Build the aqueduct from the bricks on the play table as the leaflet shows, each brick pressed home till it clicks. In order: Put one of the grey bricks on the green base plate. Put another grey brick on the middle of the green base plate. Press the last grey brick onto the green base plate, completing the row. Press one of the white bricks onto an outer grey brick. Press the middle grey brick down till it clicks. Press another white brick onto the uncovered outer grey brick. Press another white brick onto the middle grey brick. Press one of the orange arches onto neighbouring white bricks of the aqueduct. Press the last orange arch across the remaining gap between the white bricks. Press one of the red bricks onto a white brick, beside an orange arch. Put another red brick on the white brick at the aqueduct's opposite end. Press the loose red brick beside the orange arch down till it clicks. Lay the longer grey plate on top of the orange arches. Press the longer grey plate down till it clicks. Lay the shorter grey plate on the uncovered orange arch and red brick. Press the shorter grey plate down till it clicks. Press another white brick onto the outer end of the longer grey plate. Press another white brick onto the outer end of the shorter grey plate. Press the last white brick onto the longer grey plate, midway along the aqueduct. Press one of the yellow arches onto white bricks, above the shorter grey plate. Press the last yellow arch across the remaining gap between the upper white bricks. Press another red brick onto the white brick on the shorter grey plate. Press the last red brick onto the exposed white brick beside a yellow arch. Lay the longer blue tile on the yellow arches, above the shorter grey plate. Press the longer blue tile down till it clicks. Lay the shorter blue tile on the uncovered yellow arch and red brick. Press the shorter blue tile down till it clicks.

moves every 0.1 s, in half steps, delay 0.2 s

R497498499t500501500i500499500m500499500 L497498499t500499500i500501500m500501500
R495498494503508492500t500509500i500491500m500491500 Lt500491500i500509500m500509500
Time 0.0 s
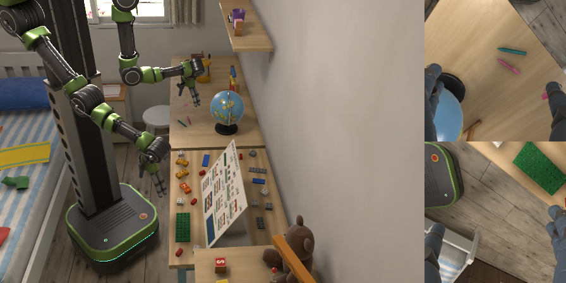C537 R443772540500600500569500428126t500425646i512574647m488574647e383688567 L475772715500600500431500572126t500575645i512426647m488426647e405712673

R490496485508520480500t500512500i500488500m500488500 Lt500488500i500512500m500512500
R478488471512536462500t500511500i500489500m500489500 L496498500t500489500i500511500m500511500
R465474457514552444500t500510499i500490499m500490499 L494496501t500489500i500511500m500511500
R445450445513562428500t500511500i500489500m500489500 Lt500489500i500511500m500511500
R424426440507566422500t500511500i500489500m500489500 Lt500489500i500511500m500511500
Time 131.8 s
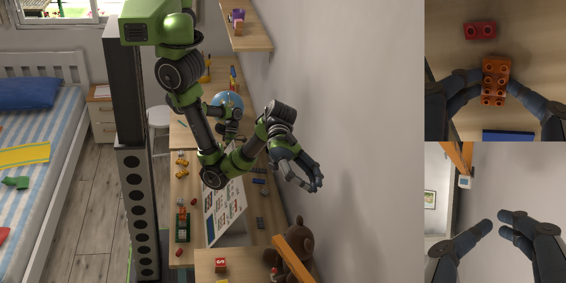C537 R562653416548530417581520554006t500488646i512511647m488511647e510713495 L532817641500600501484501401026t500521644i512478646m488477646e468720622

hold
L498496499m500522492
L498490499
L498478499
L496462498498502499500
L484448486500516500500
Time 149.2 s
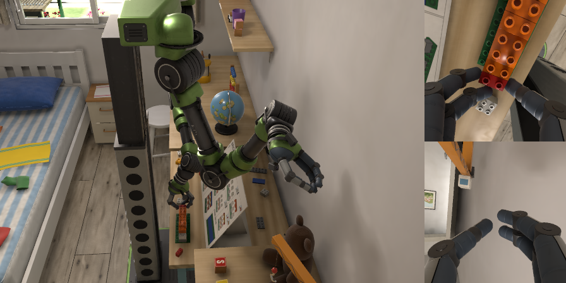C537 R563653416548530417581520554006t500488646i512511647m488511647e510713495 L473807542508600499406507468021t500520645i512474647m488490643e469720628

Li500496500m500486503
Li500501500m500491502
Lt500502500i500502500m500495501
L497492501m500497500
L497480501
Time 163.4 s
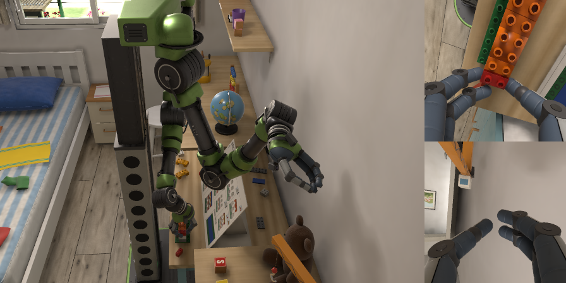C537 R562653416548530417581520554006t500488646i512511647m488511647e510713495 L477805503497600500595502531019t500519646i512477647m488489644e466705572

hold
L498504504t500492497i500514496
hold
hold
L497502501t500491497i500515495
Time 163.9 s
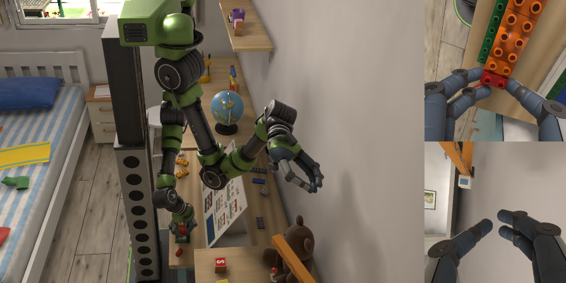C537 R562653416548530417581520554006t500488646i512511647m488511647e510713495 L477806503498600500595502531019t500519646i512477647m488489644e466705571

L497498501t500490497i500516495m500501500
L498492499i500517495m500502500
L498486499
L498486499
L499490502i500516495
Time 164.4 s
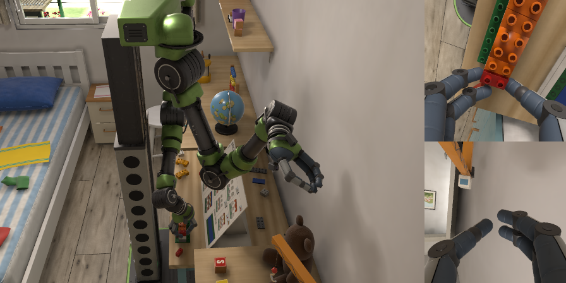C537 R562653415548530417581520554006t500488646i512511647m488511647e510713495 L477806503498600500595502531019t500519645i512477647m488489644e466705572

Lt500491497i500514495m500499500
hold
Lt500492498i500514496
Li500515495m500499500
L497496501498500499500
L497492501495498498500
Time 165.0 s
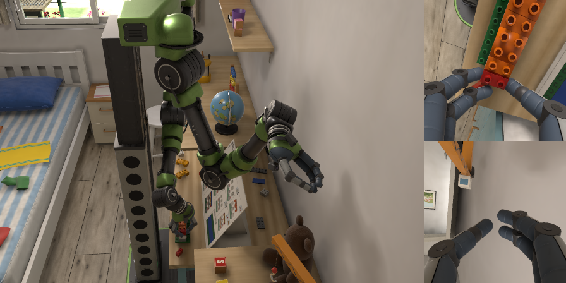C537 R562653415548530417581520554006t500488646i512511647m488511647e510713495 L477804503498600500595502531019t500520645i512477647m488490644e466705573

L498492504493498497500
L498496505
L498502505
L498506504i500514496m500499500
L499508502
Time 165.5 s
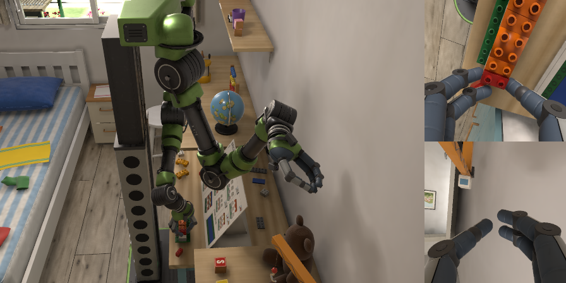C537 R562653416548530417581520554006t500488646i512511647m488511647e510713495 L477804503499600496595502532019t500520646i512478647m488489644e466707576

L499506502
L497504501
hold
hold
hold
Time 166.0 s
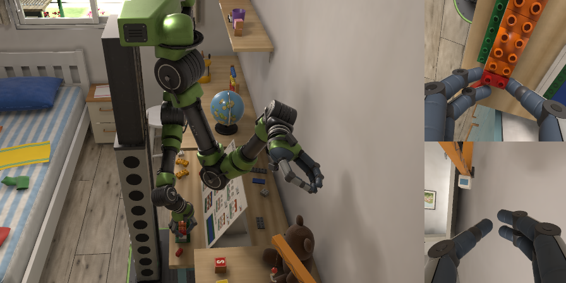C537 R562653415548530417581520554006t500488646i512511647m488511647e510713495 L477805503499600496595502532020t500520646i512478647m488488644e466707575

L499504502t500491497m500501500
L499508502
hold
hold
L498502504
hold
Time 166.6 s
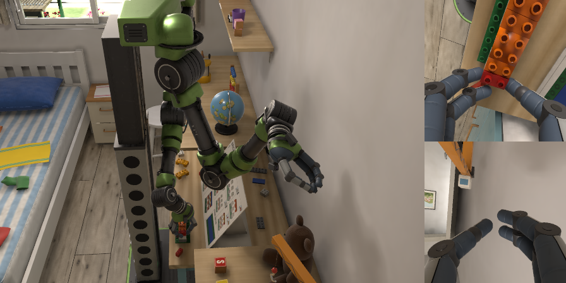C537 R562653415548530417581520554006t500488646i512511647m488511647e510713495 L477806503499600496595502532019t500519646i512477647m488489644e466706574

hold
L498504504
L498506504
hold
hold
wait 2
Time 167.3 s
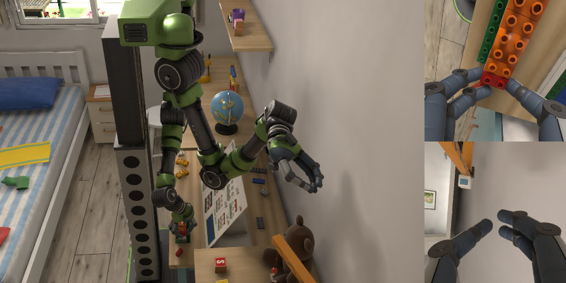C537 R562653416548530417581520554006t500488646i512511647m488511647e510713495 L477806503499600496595502532019t500519645i512477647m488489644e466706574

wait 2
L499502502
L497500501t500494498i500511497
Lt500498499i500504499
Lt500501500i500499500m500499500
Lt500502500i500498500m500498500
Lt500503500i500497500m500496500
Lt500504500i500496500m500495500
Lt500507500i500494500m500489502
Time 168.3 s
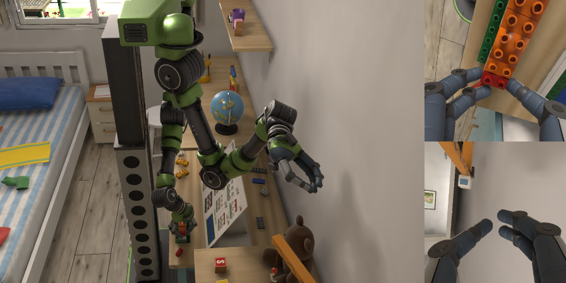C537 R562653415548530417581520554006t500488646i512511647m488511647e510713495 L477806503499600497595502532022t500521645i512476647m488489644e466706574

Lt500505500i500498500m500489502
Li500501500m500490502
hold
L499498502
L499490502
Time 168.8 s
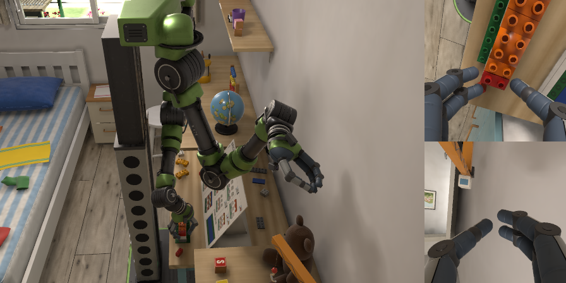C537 R562653415548530417581520554006t500488646i512511647m488511647e510713495 L477807503499600496595502532037t500528645i512471647m488476646e466706574

L499482502501502498500t500496500i500505500m500503501
L496474505501514498500t500488500i500513500m500511501
L494472508503530497500t500488500i500513500m500512500
L491470509505542498500t500488500i500512500m500512500
L493470512506544496500t500497498i500504497m500501498
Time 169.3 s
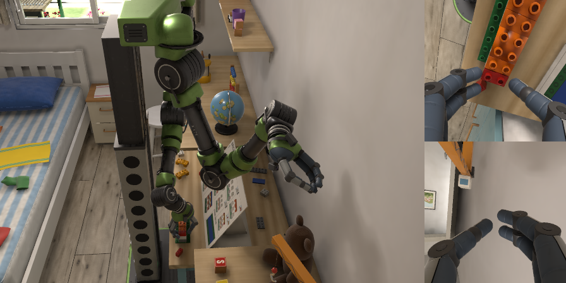C537 R562653415548530417581520554006t500488646i512511647m488511647e510713495 L477804503499600497595502530030t500524646i512477647m488477647e466707576

L494478508503532497500
Lt500493498i500506498m500506498
Lt500498501i500502501m500502501
L497498501500502500500
L497502501t500500501
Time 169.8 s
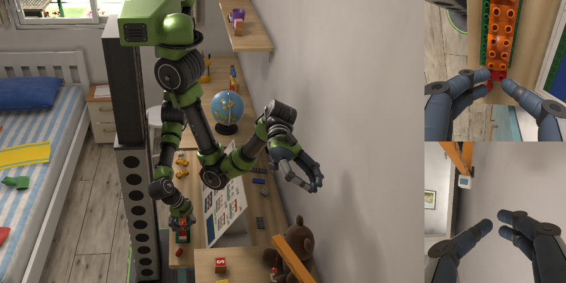C537 R562653416548530417581520554006t500488646i512511647m488511647e510713495 L476799505501600500600499506012t500515644i512486645m488485645e466711584

Lt500489495i500508497m500508497
Lt500499500i500501500m500502500
L497502501t500496499i500504499m500504499
L497504501t500505503i500497502m500497502
L497508501m500499501
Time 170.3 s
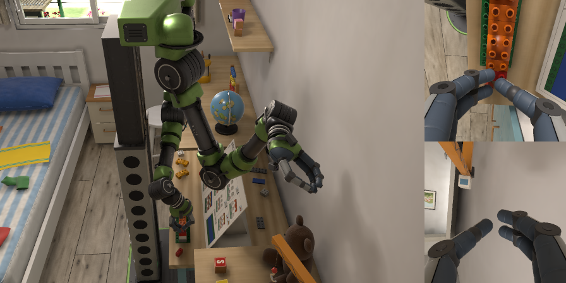C537 R562653415548530417581520554006t500488646i512511647m488511647e510713495 L476800505500600500600500506000t500507643i512492645m488491645e466711584

L499510502
L499510502
L499508502
hold
hold
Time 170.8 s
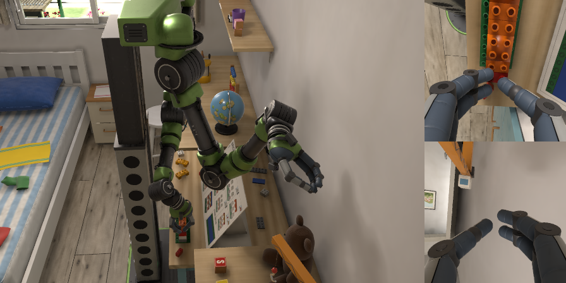C537 R562653415548530417581520554006t500488646i512511647m488511647e510713495 L476801505501600500600500506005t500512646i512489647m488489646e465711583

L497498501
hold
Lt500501500
L499500502
hold
